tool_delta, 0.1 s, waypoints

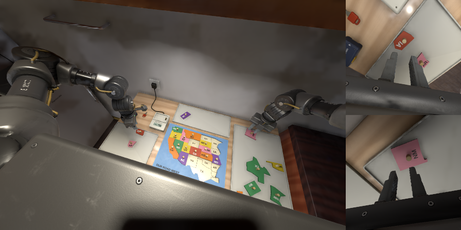R 505 657 326, 0 100 0, 75 0 -67, 24. L -228 615 336, 0 100 0, 14 0 -99, 24. Base. Camera 729, 0 83 56, 100 0 0

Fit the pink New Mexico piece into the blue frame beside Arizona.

R516516514500500500500 L500500500500501500500 B500500499
